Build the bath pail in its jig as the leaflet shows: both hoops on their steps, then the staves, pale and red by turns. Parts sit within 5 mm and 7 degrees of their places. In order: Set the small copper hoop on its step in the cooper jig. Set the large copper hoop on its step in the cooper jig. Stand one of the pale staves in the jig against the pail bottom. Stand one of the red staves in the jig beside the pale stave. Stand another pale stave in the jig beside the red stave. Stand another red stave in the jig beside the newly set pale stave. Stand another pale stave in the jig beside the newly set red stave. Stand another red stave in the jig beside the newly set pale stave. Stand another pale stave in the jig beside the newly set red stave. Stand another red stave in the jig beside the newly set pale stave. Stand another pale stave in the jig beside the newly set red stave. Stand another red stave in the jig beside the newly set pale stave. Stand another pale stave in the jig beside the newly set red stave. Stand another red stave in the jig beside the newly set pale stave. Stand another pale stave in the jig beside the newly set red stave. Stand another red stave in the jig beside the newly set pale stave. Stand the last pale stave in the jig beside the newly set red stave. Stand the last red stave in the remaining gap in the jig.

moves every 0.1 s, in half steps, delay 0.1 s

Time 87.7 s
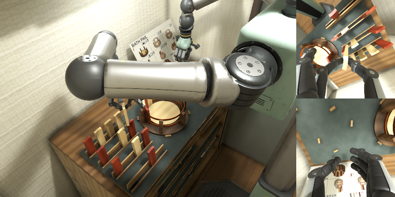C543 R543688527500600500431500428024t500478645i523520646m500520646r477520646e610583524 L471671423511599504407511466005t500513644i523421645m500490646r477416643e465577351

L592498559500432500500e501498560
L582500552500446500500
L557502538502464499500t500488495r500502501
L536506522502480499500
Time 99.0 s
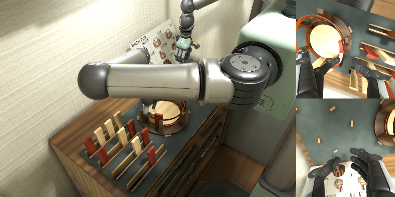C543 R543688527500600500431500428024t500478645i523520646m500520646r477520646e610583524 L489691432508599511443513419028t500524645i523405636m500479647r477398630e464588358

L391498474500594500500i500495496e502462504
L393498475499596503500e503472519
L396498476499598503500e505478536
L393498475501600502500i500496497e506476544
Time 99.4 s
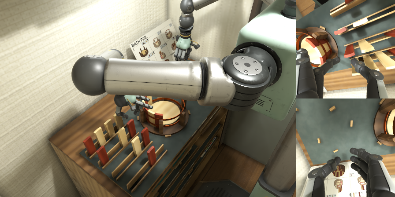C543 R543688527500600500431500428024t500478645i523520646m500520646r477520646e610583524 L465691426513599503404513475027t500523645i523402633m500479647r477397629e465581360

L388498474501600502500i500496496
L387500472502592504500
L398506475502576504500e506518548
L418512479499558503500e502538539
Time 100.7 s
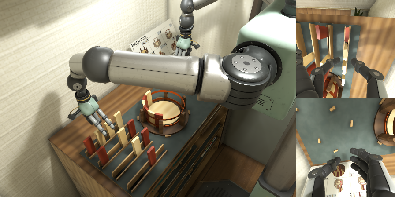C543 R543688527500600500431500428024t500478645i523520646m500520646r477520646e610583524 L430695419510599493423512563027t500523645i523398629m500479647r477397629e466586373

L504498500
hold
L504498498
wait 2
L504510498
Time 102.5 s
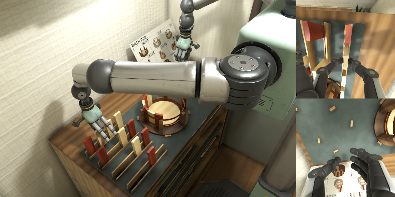C543 R543688527500600500431500428024t500478645i523520646m500520646r477520646e610583524 L431706418510599493423512563006t500514645i523399631m500490647r477399631e467596373

L502476499i500506505r500506505
L500456500i500506505r500506505
L498440501i500507505r500507505
L497418504500490500500i500507504r500507505
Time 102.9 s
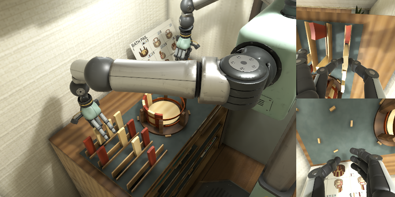C543 R543688527500600500431500428024t500478645i523520646m500520646r477520646e610583524 L431698419510599493423512563006t500513645i523407637m500490646r477407637e466591371

L497400504500476500500i500507504r500507504
L512394505500458500500i500507504r500507504
L533396508500438500500i500507504r500506503e499448467
L568426510500424500500i500507504r500506503e499458458
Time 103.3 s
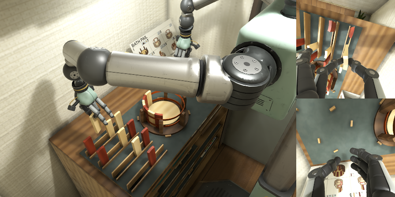C543 R543688527500600499431500428024t500478645i523520646m500520646r477520646e610583524 L433676420511599497407511536005t500513645i523415642m500490646r477415642e465580364

L601460514500416500500i500507503r500506503
L614486517499414498500
L612496517501414497500
L607500517502414499500i500501501r500503501
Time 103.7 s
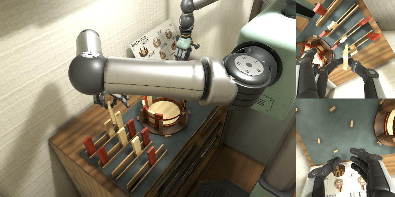C543 R543687526500600500431500428024t500478645i523520646m500520646r477520646e610583524 L456671424511599504404511473005t500513645i523422645m500490646r477420644e464580351

L606500516499414498500
L606498516501414497500e500512500
L608498515502416499500e500506513
L611498516501418497500
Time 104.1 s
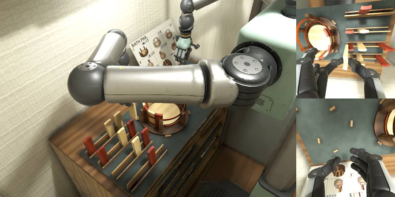C543 R543688527500600500431500428024t500478645i523520646m500520646r477520646e610583524 L479671427506599510440511421005t500513645i523422645m500490646r477423645e464583349

L613498515501420497500
L611498516501424497500e502498562
L603498518501436497500e508470579
L596500517499446498500e517448592
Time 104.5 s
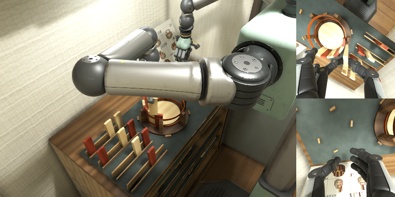C543 R543688527500600500431500428024t500478645i523520646m500520646r477520646e610583524 L502671431501599512490512401005t500513645i523422645m500490646r477423645e465581362

L572502510500462500500e517452574
L547506503500480500500e513476547
L522504500501492497500
L507502496
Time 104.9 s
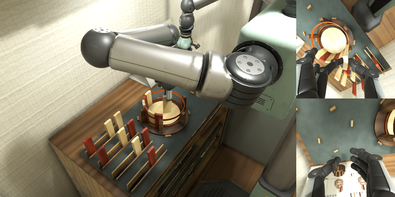C543 R544688527500600499431500428024t500478645i523520646m500520646r477520646e610583524 L514672433498599512509512401005t500513645i523422645m500490646r477423645e468575374

hold
L500498496500500500500
hold
L502498499
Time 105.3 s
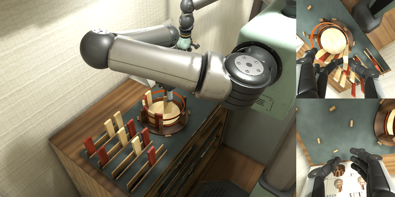C543 R543688527500600500431500428024t500478645i523520646m500520646r477520646e610583524 L514672432499599512509512401005t500513645i523422645m500490646r477423645e468575374

L500512500503502501500
L499532498
L499548498503502501500
L499556503
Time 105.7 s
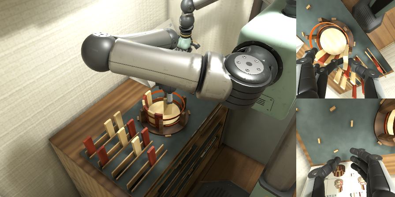C543 R543688527500600500431500428024t500478645i523520646m500520646r477520646e610583524 L513678433499599513508513401005t500513645i523422645m500490646r477423645e467580374

L500562504
Re496502500 L500566504e503542514
L501558502e501536511
L502550499e501534506
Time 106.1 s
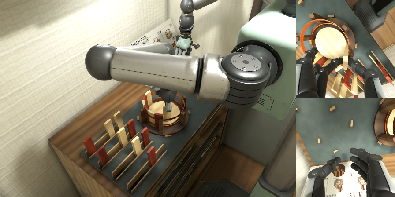C543 R543688527500600500431500428024t500478645i523520646m500520646r477520646e610584524 L513692434499599513508513401005t500513645i523422645m500490646r477423645e467589377

L501538497
L500524496
L500522496
L499522498t500490496m500517492
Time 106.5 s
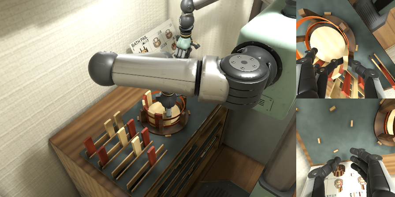C543 R543688527500600500431500428024t500478645i523520646m500520646r477520646e610584525 L513700434499599514508514401005t500513645i523422645m500490646r477423645e468594378

L499522498t500496498m500507497
L499518498t500501500m500499500
L502510499
L502502499t500501500
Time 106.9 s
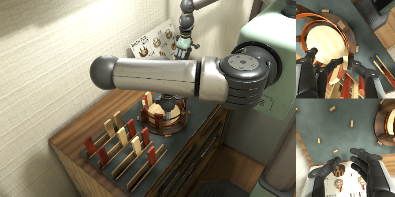C543 R543688527500600499431500428024t500478645i523520646m500520646r477520646e610584524 L513704434499599514508514401009t500515645i523422645m500488647r477423645e468597378

Lt500501500m500500499
Lt500502500m500498500
Lt500506500i500494497m500493500r500494497
Lt500509500i500486492m500490500r500486493
Lt500506500i500481489m500493500r500486492
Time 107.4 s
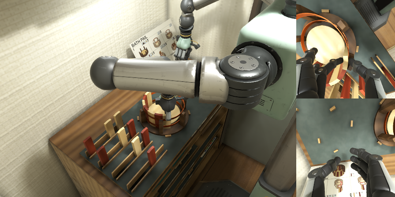C543 R543688527500600500431500428024t500478645i523520646m500520646r477520646e610584524 L513704434499599514508514401016t500518645i523420644m500484647r477420644e468597378

L501482497i500484490r500487492
L502458495500502500500i500489492r500488491
L493446477500528496500i500494495r500490493e487454462
L482444451498568492500i500496496r500493494
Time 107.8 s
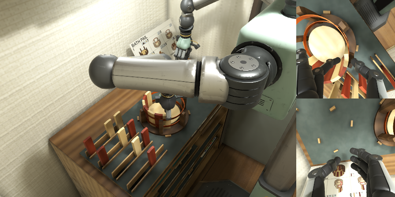C543 R543688527500600499431500428024t500478645i523520646m500520646r477520646e610584524 L513698434500599514504514401026t500523645i523401632m500479647r477403634e467591374

L473460437496592488500r500496497
L471480434494602488500i500498498
L471494438492604488500i500496496r500497497e498474470
L473500442488608490500i500496496r500499498e502472504
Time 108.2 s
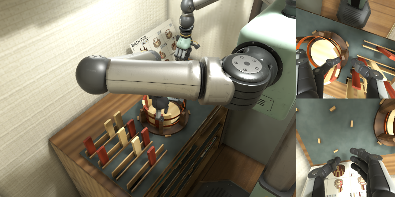C543 R543687526500600500431500428024t500478645i523520646m500520646r477520646e610584524 L507691420515599505440513421026t500523645i523401632m500479647r477398630e464584359

L476500447486606494500r500499499e504474530
L477498446485606496500r500497497e507474546
L478498444486606498500e510472551
L478502439485606501500r500497497e511474553
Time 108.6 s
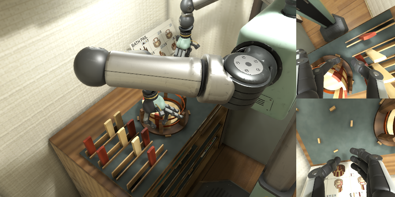C543 R543688527500600499431500428024t500478645i523520646m500520646r477520646e610584524 L501691408514597482402512488026t500523645i523401632m500479647r477399631e466578366

L477506437487598505500
L478510439488588506500r500497497
L483516453491564505500
L491522469495538503500
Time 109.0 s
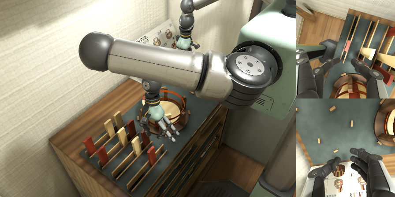C543 R543688527500600500431500428024t500478645i523520646m500520646r477520646e610584524 L495693395494595469416512553026t500523645i523401632m500479647r477400631e467576373

L495516482499518503500
hold
L501500497500500500500
hold
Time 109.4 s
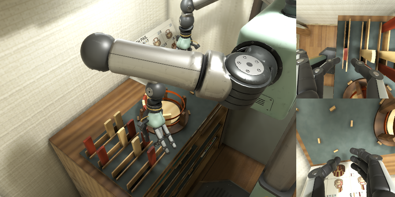C543 R543688527500600500431500428024t500478645i523520646m500520646r477520646e610584524 L494696392489594469423512563026t500523645i523401632m500479647r477400631e467577374

hold
L500510496500498500500
L497526490500496500500t500499500i500496497m500501500r500498498e495536489
L495536487t500496500m500504500e493544486
L496540484t500495500m500505500e495540491
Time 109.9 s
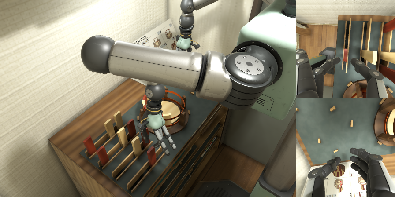C543 R543688527500600499431500428024t500478645i523520646m500520646r477520646e610584524 L493700391490594469422512562025t500522645i523400631m500479647r477400631e466583372

L497534486t500495500m500505500e497528495
L501524488t500495500m500505500e497530490
Re489496496 L500510496t500495500m500505500
Lt500495500m500505500
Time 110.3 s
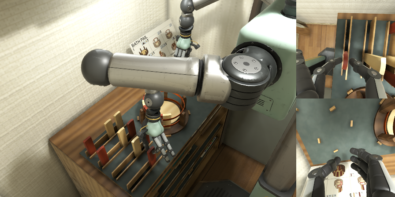C543 R543688527500600500431500428024t500478645i523520646m500520646r477520646e610583524 L493706389490594469422512562014t500517645i523397629m500485647r477400632e466589370

Lt500495500m500505500
Lt500498500m500503500
Lt500497498i500501501m500507497r500498498
Lt500492496i500504504m500514493r500501500
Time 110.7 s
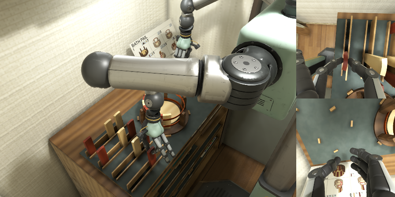C543 R543688527500600500431500428024t500478645i523520646m500520646r477520646e610583524 L492706389490594469422512562008t500514645i523397629m500488648r477400632e466588370

L502490499t500488494i500506505m500520490r500504503
L502476499i500507506r500505504
L500456500t500488495i500508506r500504503
L498438501500498500500i500506504r500503502
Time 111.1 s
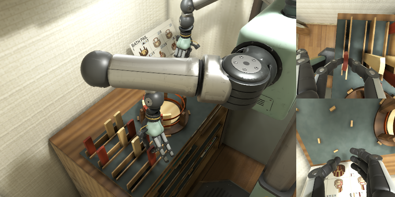C543 R543688527500600500431500428024t500478645i523520646m500520646r477520646e610583524 L492703389490594469422512562006t500513644i523405636m500490646r477408638e465585369

L499418507500478500500
L501402515500450500500i500505503r500501500
L509404527500422500500i500506503e506440472
L521420541499404498500e506456481
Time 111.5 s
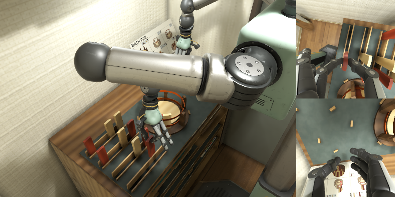C543 R543688527500600499431500428024t500478645i523520646m500520646r477520646e610583524 L492684391498595468409511540006t500513644i523412640m500490646r477414642e466573361

L529440553499394498500i500505503e504480480
L535460556499390498500i500506503e500502478
L540474558499392498500
L543482559500390500500
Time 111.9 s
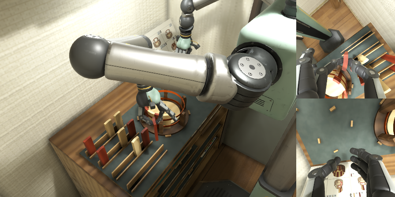C543 R543688527500600499431500428024t500478645i523520646m500520646r477520646e610583524 L500672403522595476408512462006t500513644i523419644m500490646r477416643e466572356

L544492556500392500500
L544496556502392499500e496530470
L548498559502392499500e495526478
L552500563502392499500e499526498
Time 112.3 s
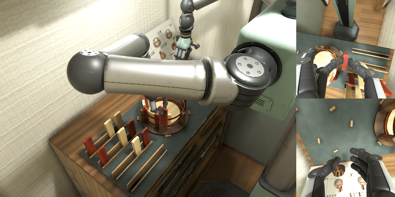C543 R543687526500600500431500428024t500478645i523520646m500520646r477520646e610583524 L509671417532595500466512407006t500513644i523421645m500490646r477416643e465578350

L553500565502400499500
L554500567500408500500
L544502556500432500500
L531506538502462499500
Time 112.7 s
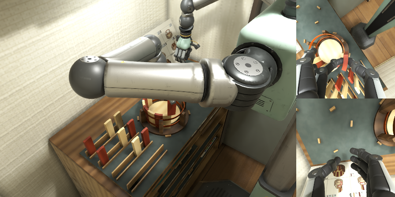C543 R543688526500600500431500428024t500478645i523520646m500520646r477520646e610583524 L520671431525595521535511407006t500513644i523421645m500490646r477416643e464582358

L518504518503482501500
L505502502
L503500496
L501500497502500499500
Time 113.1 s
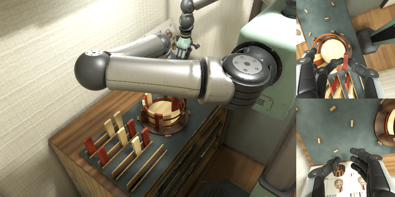C543 R543688527500600499431500428024t500478645i523520646m500520646r477520646e610583524 L523672436521595524546512412006t500513644i523421645m500490646r477416643e465583361

hold
hold
L504510498501494502500
L504528498504488503500e501518506
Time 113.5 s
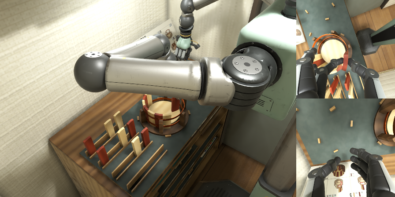C543 R543688527500600500431500428024t500478645i523520646m500520646r477520646e610583524 L523672436521594525547513413006t500513644i523421645m500490646r477416643e465584361

L503544501504490503500e499528507
L502556504
L499562503
L497566504e503542510
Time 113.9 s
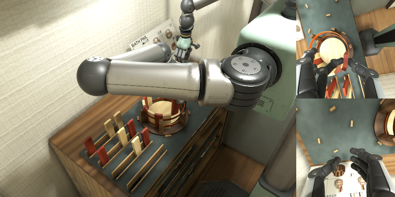C543 R543687527500600500431500428024t500478645i523520646m500520646r477520646e610583524 L523683437519594528552514416006t500513644i523421645m500490646r477416643e465592363

L499560503e502534508
L499550498
L500538496
L500526496
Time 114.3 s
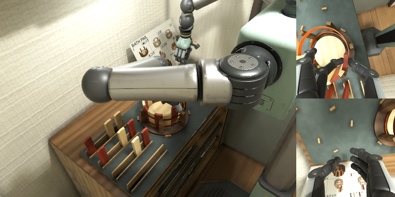C543 R543688527500600500431500428024t500478645i523520646m500520646r477520646e610583524 L523696437519594527551514415006t500513644i523421645m500490646r477416643e465599364

L501520497
L499522498t500490496i500501500m500517492r500495497
L499522498t500495498m500508497r500498499
L499518498t500501500i500499500m500500501r500501500
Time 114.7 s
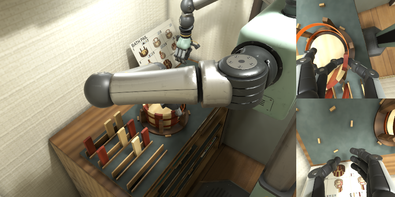C543 R543688527500600500431500428024t500478645i523520646m500520646r477520646e610583524 L522702437519594528552514416006t500513644i523422645m500489646r477415642e466602364

L500510500i500499500m500499500r500502501
Lt500501500
Lt500501500m500500499
Lt500502500i500496498m500498499r500496498
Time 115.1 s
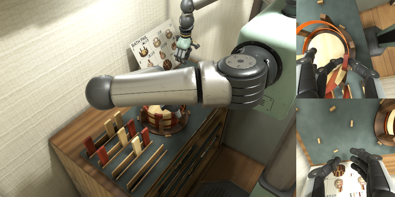C543 R543688527500600500431500428024t500478645i523520646m500520646r477520646e610583524 L522704437519594528551515416009t500514644i523421645m500487647r477416643e466603364

Lt500507500i500492496m500493500r500495497
Lt500509500i500486492m500491500r500489492
Lt500506500i500487491m500493500r500488491
L500486496i500489492m500497500r500489491
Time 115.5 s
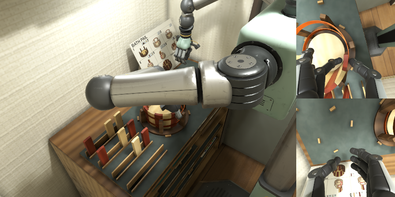C543 R543688527500600500431500428024t500478645i523520646m500520646r477520646e610583524 L522704437519594528552515416022t500521645i523411639m500481647r477409638e466603364

L498464492i500490492r500492493
L483448484498520501500i500492494r500495496e492454484
L459444467496560506500e492434479
L443454457496590509500i500498498e494436483
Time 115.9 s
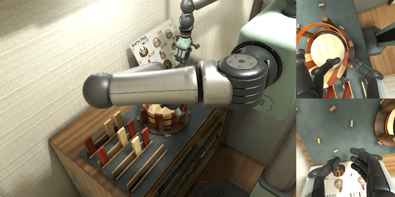C543 R543688527500600500431500428024t500478645i523520646m500520646r477520646e610583524 L519696435521595525541515410026t500522645i523398630m500479646r477398630e464594360

L439476455496602511500e497450495
L439492459499604512500i500499499e500460509
L442498460502608513500i500496497e503462519
L446498460504608512500r500500499e503462519
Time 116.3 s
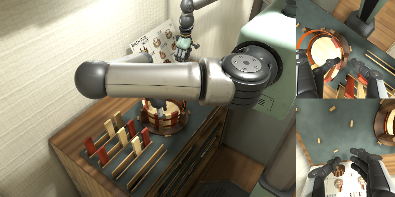C543 R543688527500600500431500428024t500478645i523520646m500520646r477520646e610583524 L506691425524597506466514407026t500522645i523400632m500479646r477398630e464584360

L450498463505606511500i500498498e504468516
L452498462507604510500r500499499e503480505
L448498459509604509500e500492487
L445498458511604504500r500497498e499490476
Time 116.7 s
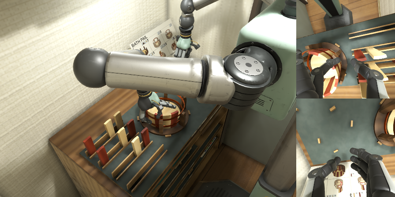C543 R543688527500600499431500428024t500478645i523520646m500520646r477520646e610583524 L494691417516598494409513462026t500522645i523397629m500479646r477400632e465579359

L442500455510606502500r500497497e500484478
L442502455512602501500r500498498e499496462
L443508457511592499500e497528445
L452514462508572498500e498536452
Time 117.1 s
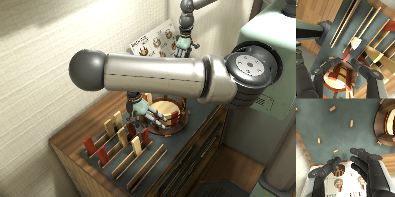C543 R543688527500600500431500428024t500478645i523520646m500520646r477520646e610583524 L481692408510599493408512537026t500522645i523397629m500479646r477398629e464580349

L469518473504544500500e499530471
L484516486503524501500e500524491
L497508495
hold
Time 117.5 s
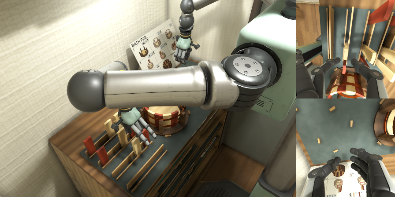C543 R543687526500600500431500428024t500478645i523520646m500520646r477520646e610583524 L474695403509599493424512563026t500522645i523397629m500479646r477397629e464585345

hold
hold
L502514499500500500500
L504532498500502500500t500499500m500501500
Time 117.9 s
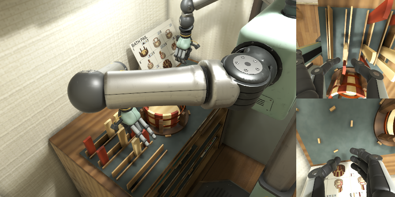C543 R543688527500600500431500428024t500478645i523520646m500520646r477520646e610583524 L474695403509599493423511563026t500522645i523397629m500479646r477397629e464585345

L504540496t500496500m500505500
L505540497
L505532497t500496500m500505500e501528506
L505520497t500496500m500505500
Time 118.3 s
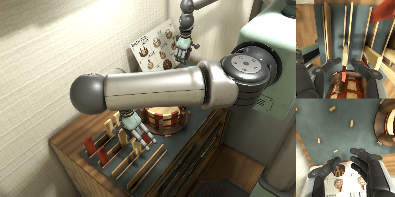C543 R543688527500600500431500428024t500478645i523520646m500520646r477520646e610583524 L475704403509599493424512564019t500519645i523397629m500483647r477397629e464591347

L503508496t500496500m500505500
Lt500496500m500505500
Lt500496500m500505500
Lt500496500m500505500
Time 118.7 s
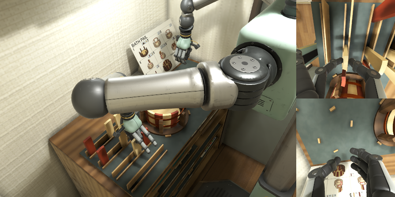C543 R543688526500600500431500428024t500478645i523520646m500520646r477520646e610583524 L475706402509599493424512564010t500515645i523397629m500488647r477397629e464592347

Lt500500501m500502499
L502498499t500496498i500503502m500509496r500502502
L502486499t500491496i500506505m500516492r500506505
L500470500t500488494i500506505m500520490
L499450503i500506505m500518491r500506505
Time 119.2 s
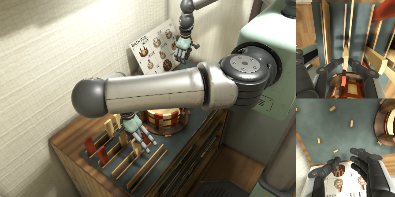C543 R543688527500600500431500428024t500478645i523520646m500520646r477520646e610583524 L475704403509599493424511564006t500514645i523401632m500490646r477401632e464590346

L499430503500504500500t500488495i500506505m500519491r500506505
L497408504499528498500i500507505r500506505
L502392508499558498500i500507504r500507505e504436507
L522396520500584500500i500507504e505434531
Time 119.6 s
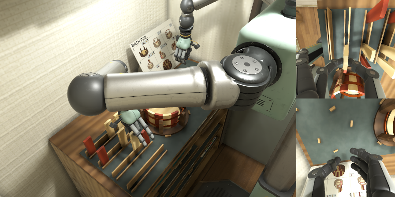C543 R543688526500600500431500428024t500478645i523520646m500520646r477520646e610583524 L474687403508599492435512575006t500513644i523408638m500490646r477407638e465580344

L544418534500600500500i500507504e507430555
L561446545498608501500i500507504r500502501e511434584
L572470549498608501500i500507504r500502501e512452590
L575486547499606498500i500507503r500503501e515468587
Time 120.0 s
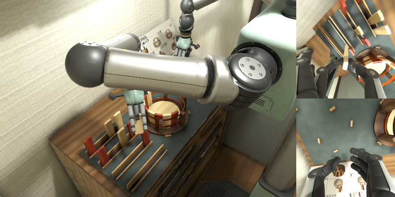C543 R543688526500600500431500428024t500478645i523520646m500520646r477520646e610583524 L484672411499599488505512599006t500513644i523417642m500490646r477412641e467566358

L572496544499606498500r500503502
L571498543500608500500r500504502
L571498543502608499500r500504502
L574498544502608499500
